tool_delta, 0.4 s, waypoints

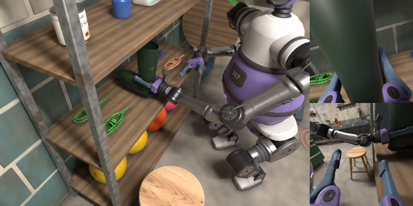R 194 718 1036, -39 7 -92, -83 41 38, 100. L -68 686 978, -79 -22 57, 58 1 81, 73. Camera 1422, 0 67 74, 100 0 0

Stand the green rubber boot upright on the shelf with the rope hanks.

R501499500500500500500 L466502508500499499491
